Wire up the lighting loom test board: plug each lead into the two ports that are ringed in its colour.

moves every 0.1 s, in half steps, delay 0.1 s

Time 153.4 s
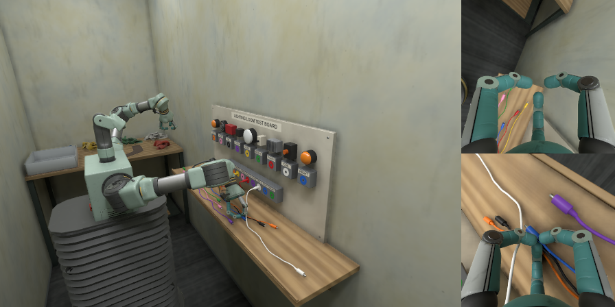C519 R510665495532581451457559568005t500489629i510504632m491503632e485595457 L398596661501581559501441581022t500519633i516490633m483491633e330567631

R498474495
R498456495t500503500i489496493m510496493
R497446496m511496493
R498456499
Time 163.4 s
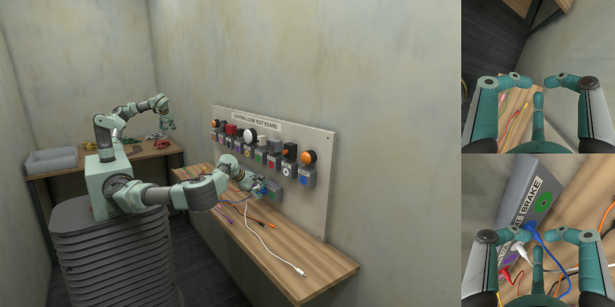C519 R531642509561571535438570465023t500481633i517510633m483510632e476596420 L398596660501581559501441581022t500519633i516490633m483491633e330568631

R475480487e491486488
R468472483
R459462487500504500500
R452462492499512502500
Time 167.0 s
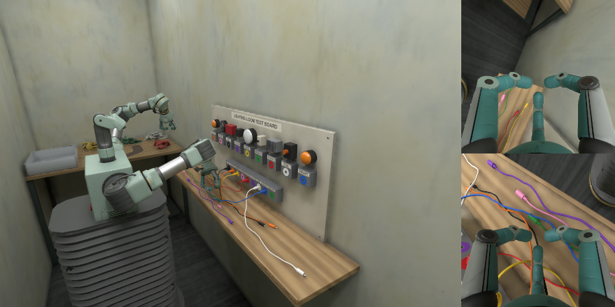C519 R476654546529581449461559571023t500481633i517510633m483510632e469590508 L398596661501581559501441581022t500519633i516490633m483491633e330567631

hold
hold
hold
R500498496
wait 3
R507508488
R513518477
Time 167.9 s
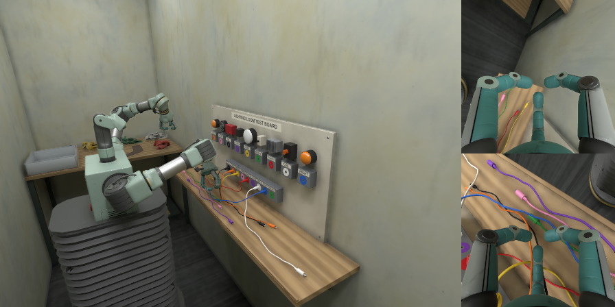C519 R476654546529581449461559571023t500481633i517510633m483510632e469590507 L398596661501581559501441581022t500519633i516490633m483491633e330567631

R520532468
R523538467
R516538475
R510532482
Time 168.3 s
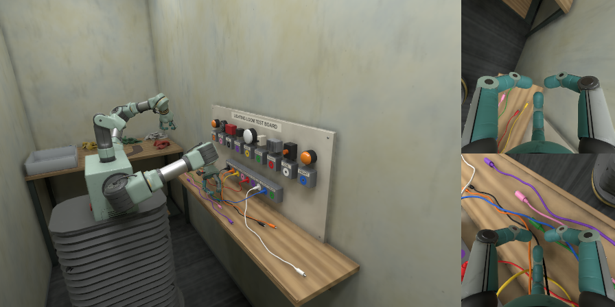C519 R480660541529581449461559571023t500481633i517510633m483510632e473595503 L398596661501581559501441581022t500519633i516490633m483491633e330567631

R503524486500498500500
R504516484m501500500
R505508482
R506506481
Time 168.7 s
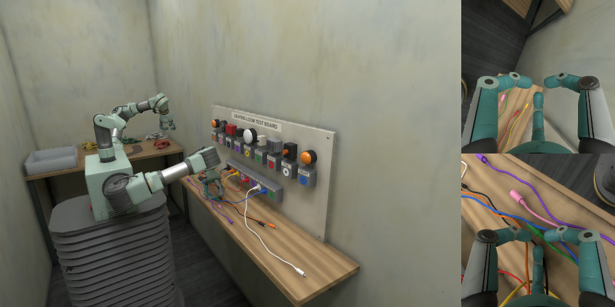C519 R481664539529581449460558571022t500481633i516509632m483510632e475597501 L398596661501581558501442581022t500519633i516490633m483491633e330567631

R504506484i500500501
R502506488
Rm500500501
hold
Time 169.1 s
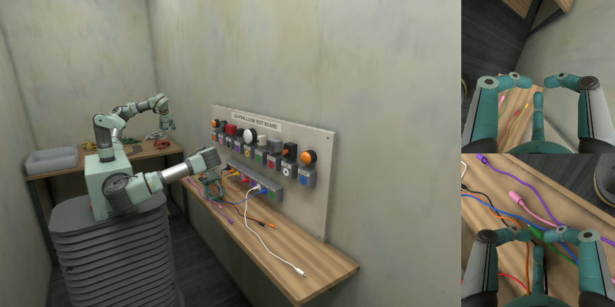C519 R481664538529582450460558571022t500481633i516509632m483510632e475597500 L398596661501581559501441581022t500519633i516490633m483491633e330567631

hold
R501506489t500505500i496498501m504498501
R500506488m504498500
R498506487t500505500m504498500
R496506486t500504500i495498500m505497500
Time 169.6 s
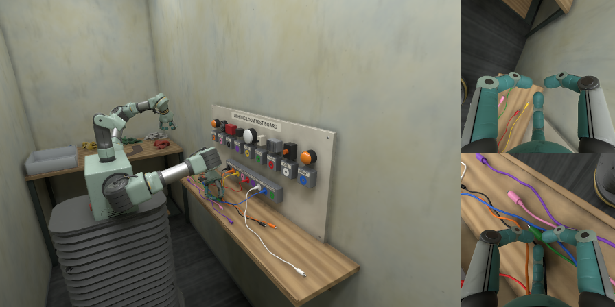C519 R481664538529582450460558571015t500485633i513507633m485508633e476597500 L398596661501581559501441581022t500519633i516490633m483491633e330567631

R497508489t500504500i495498500m502499500
Rt500504500m500501500
Rt500499500i500501500m501500500
R500508491t500502498i496499497m506498497
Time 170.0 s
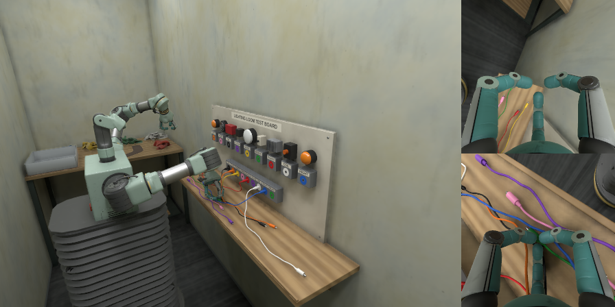C519 R481664537529581450460558571010t500488632i510505633m485508633e476597500 L398596661501581559501441581022t500519633i516490633m483491633e330567631

Rt500503498i496498497m507497497
hold
R502504492
R502498492t500501500
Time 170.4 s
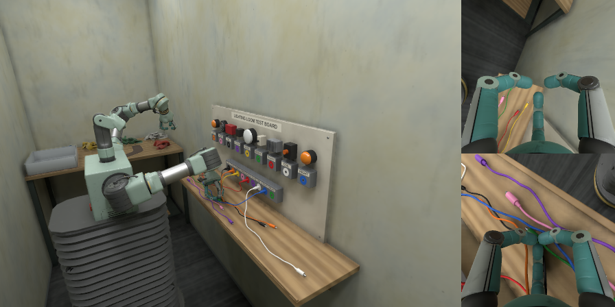C519 R481665537529581450460558571006t500490630i509504631m488506631e476597500 L398596661501581559501441581022t500519633i516490633m483491633e330567631

R500482491
R499464493t500501500
R498450495i495499497m505498497
R498448499t500502499i494499497m506497497
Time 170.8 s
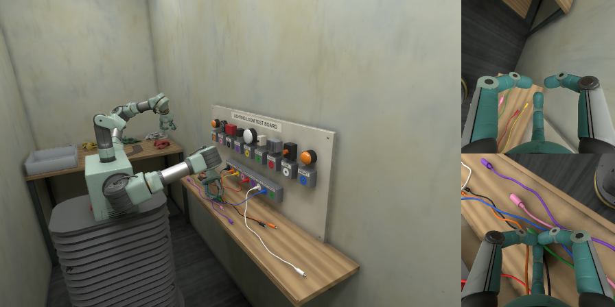C519 R481660536529581449460558571005t500491630i509503631m489506632e475593499 L398596660501581559501441581022t500519633i516490633m483491633e330567631

R498464499t500503499m507497496
Ri493498496
Rt500503498i492498495m508496494
Rt500504499i491497495m509495494
